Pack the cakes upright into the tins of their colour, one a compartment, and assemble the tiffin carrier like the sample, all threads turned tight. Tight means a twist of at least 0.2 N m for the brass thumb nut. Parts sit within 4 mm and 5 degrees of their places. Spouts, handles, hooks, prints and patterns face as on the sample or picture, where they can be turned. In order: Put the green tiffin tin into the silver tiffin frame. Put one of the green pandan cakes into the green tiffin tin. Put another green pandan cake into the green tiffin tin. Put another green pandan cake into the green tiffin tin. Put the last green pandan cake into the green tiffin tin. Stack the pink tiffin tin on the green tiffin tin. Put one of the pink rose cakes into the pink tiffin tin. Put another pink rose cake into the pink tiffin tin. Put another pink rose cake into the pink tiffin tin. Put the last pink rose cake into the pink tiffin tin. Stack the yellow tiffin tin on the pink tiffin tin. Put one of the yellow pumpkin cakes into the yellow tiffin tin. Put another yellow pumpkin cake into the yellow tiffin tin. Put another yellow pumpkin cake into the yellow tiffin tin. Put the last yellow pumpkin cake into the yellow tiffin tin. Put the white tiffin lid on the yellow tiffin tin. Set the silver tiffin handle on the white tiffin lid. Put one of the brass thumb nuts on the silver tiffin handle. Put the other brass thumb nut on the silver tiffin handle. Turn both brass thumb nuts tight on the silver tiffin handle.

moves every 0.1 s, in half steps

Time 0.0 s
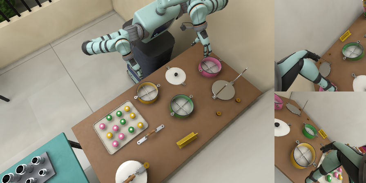C565 R488704376500600500560500420081t513490603i518589604m503590605e412691419 L576671389500600500440500580081t513510603i518411604m503410605e610651461

R501496503 L500496504
R500490504 L500490504e497492503
R498478505498500499500e497478503 L498476505498500499500e490468513
R497462507e495458506 L496460509e484448521
R497450507498500499500e496446505 L495450511498500499500e481442522
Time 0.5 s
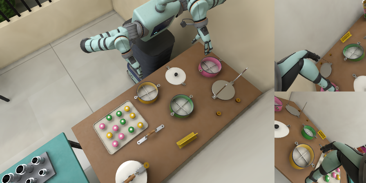C565 R488698377500600499560499420081t513490603i518589604m503590605e411686420 L575665390501600500440501580081t513510603i518411604m503410605e608644464

R499446506e498444499 L499446508e481444518
R501450503e498442499 L501450503e483448514
R502456501e497442503 L502456501e484454511
R501458503e497448503 L502460501e485458509
R501458503e497452501 L501462503e486460507
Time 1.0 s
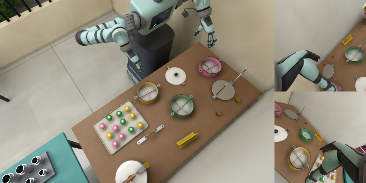C565 R488685377501600499560499420081t513490603i518589604m503590605e410671421 L575652390501600499440501580081t513510603i518411604m503410605e603629469

R501458503e497452501 L501460503e489462506
R501458503e497448501 L503458503e487462505
R501462503e497450501 L503464503e487464505
R501462503e500454500 L502466501e488468503
R502462501500500500500e501454498 L503464499e487468501
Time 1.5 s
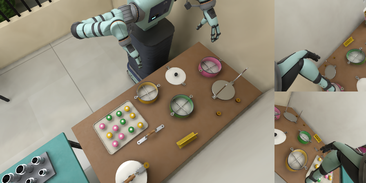C565 R488675377500600499560499420081t513490603i518589604m503590605e409658421 L575642390501600499440501580081t513510603i518411604m503410605e600618471

R502466501e500454500 L504468500500500500500e488468501
R502476501e498458499 L504480502e493474501
R502490501500500500500e501480498 L502492501
Re501498498 L502498501499500502500
hold
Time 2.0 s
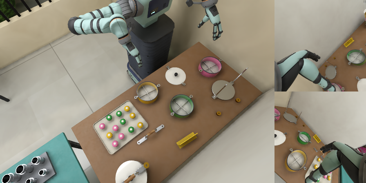C565 R488672376500600500560500420081t513490603i518589604m503590605e409650421 L576639389500600500440500580081t513510603i518411604m503410605e599612472

R502494501500500500500 L501494503500500500500
hold
R499494506 L499494506
L501502507502500501500
L505522509504504500500e515528487
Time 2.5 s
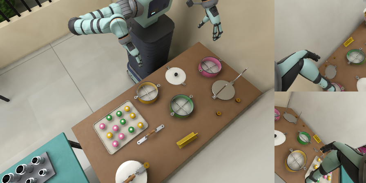C565 R488672377500600500560500420081t513490603i518589604m503590605e409650421 L576640389500600501441499580081t513510603i518411604m503410605e599613472

L512550512509508500500e533552484
L521570518512512499500e548576484
L529578524511514500500e557596484
L538576528506512501500e560612493
L549568532499508502500e558626501
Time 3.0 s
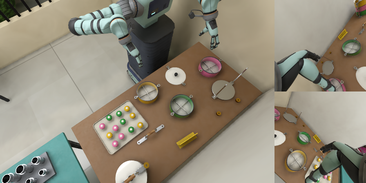C565 R489671376500600500560500420081t513490603i518589604m503590605e409650421 L584661394501600508450493586081t513510603i518411604m503410605e613635468

L560554537495502502500e551626514
L568546539491496500500e541616522
L566534533489490500500e530598526
L555526529494490499500e519574521
L537514520496492498500e509544515
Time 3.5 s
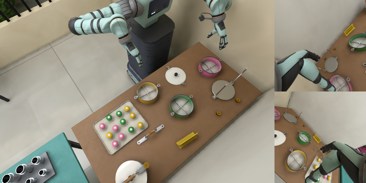C565 R489672376500600500560500420081t513490603i518589604m503590605e409650421 L601672403499600501445499584081t513510603i518411604m503410605e624665475

L515502511
L502498505
hold
hold
hold
hold
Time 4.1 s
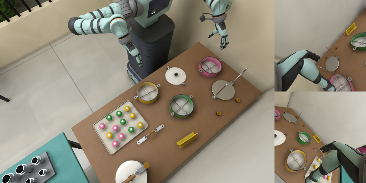C565 R489672376500600500560500420081t513490603i518589604m503590605e409650421 L602672403500600500444500583081t513510603i518411604m503410605e625667476

L500494504
L499492506
hold
hold
hold
B501497496
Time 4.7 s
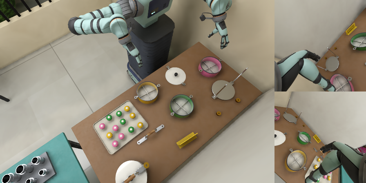C565 R489672376500600500560500420081t513490603i518589604m503590605e409650421 L602672403500600500444500583081t513510603i518411604m503410605e625666476

B503489485
B506479471
B509470458
B511461447
B512454439
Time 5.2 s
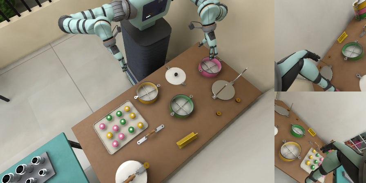C565 R464671370500600500549500413081t513490603i518589604m503590605e390650424 L580672382500600500455500590081t513510603i518411604m503410605e611666451

B513450433
B513449429
B512448429
B512450432
B512455439
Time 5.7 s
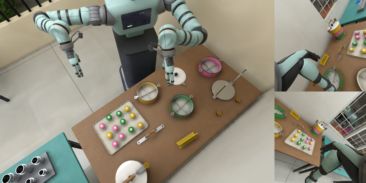C565 R408672366500600500524500403081t513490603i518589604m503590605e352650439 L523672347500600500481500598081t513510603i518411604m503410605e573666406

B510462447
B508470458
B506479472
B503490486
hold
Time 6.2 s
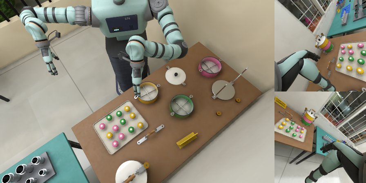C565 R379672370501600500511500401081t513490603i518589604m503590605e334650450 L491672336501600500495500600081t513510603i518411604m503410605e549666387

hold
hold
hold
hold
hold
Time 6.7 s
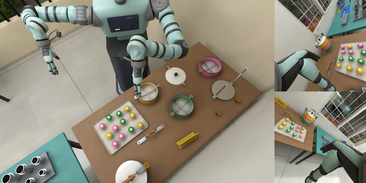C565 R380672371500600500511500401081t513490603i518589604m503590605e334650450 L491672336500600500495500600081t513510603i518411604m503410605e548666387

hold
hold
E503502
E521511
E551527
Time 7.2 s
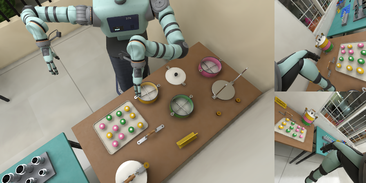C565 R381671371500600500511500401081t513490603i518589604m503590605e334650450 L492672336500600500495500600081t513510603i518411604m503410605e549666387

E582544
E600554
E600554
E580543
E548526
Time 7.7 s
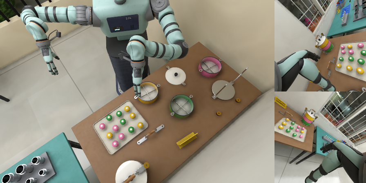C565 R380671371500600500511500401081t513490603i518589604m503590605e334650450 L492672336500600500495500600081t513510603i518411604m503410605e549666387

hold
hold
hold
hold
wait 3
Li499500500m500508500
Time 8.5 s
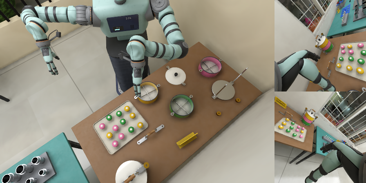C565 R380672371500600500511500401081t513490603i518589604m503590605e334650450 L492672336500600500495500600081t513510603i518411604m503410605e549666387

Li497500500m500529494
Li496500500m501546476
Li496500500m502542464
Lm503523468
hold
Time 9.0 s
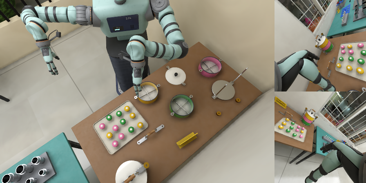C565 R380672371500600500511500401081t513490603i518589604m503590605e334650450 L492672336500600500495500600061t513510603i513412604m505462572e549666387

Lm500502493
Lm500501495
L505500503t500497501i500504501m500500496
L514508502t500491501i500510501
L530522503500502500500t500489501i500512500
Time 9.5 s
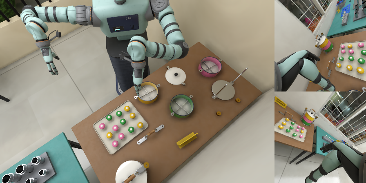C565 R380672371500600500511500401081t513490603i518589604m503590605e334650450 L493673336500600500494500600054t513507604i513418606m505463563e550667387

L550542502t500488500i500509499
L568556502500502500500t500489500i500509500
L574562502500504500500t500488500i500511500e545572540
L577564502500504500500t500487500i500512500
L577566502500504500500t500489500i500511500
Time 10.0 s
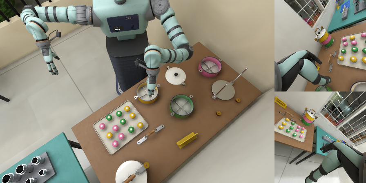C565 R380671371500600500511500401081t513490603i518589604m503590605e334650450 L510689336500600500498500600027t513489605i513435605m505463562e562683396

L574564502500504500500t500491500i500505500
L577564502t500502500
L577566502500504500500t501490498i502514497m500500499
L575566501t500498500i500502500m500500501
L575564501498502499500t500490498i500509498m500500499
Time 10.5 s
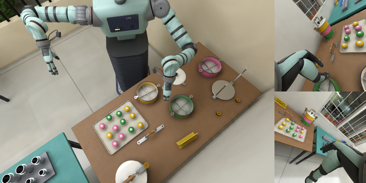C565 R380671371500600500511500401081t513490603i518589604m503590605e334650450 L531708336499600500501500600010t513478604i514448604m505463562e573696412

L577564502498504499500t499501501i498495501m500500501e522534551
L577566502500504500500i499496501
L575566501500504500500t500503501
L575564501t500501500
L571562501500502500500i500499500
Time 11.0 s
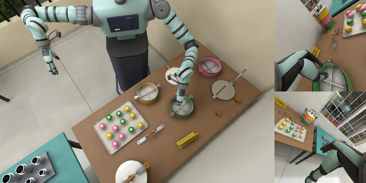C565 R380671371500600500511500401081t513490603i518589604m503590605e334650450 L553727335499600500505500600013t513479605i513443606m505463563e579703425

L561558503498504499500
L537544502498502499500m500500499
L517528502
L504512502
R499498502 L499502502
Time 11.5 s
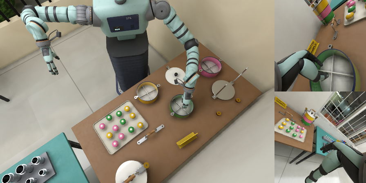C565 R381671371500600500511500401081t513490603i518589604m503590605e334650450 L562738335500600500506500600013t513479604i513443606m505463562e580706429

hold
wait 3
L499496502
L497496501
hold
hold
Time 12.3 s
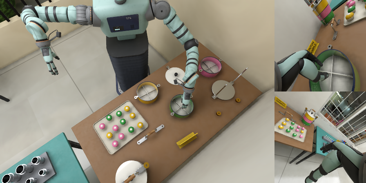C565 R380672370500600500511500401081t513490603i518589604m503590605e334650450 L561738335500600500506500600013t513479604i513443606m505463562e580706429

L499508502t500499500i500501500
L498522504
L500536504
L501542503
L501536503
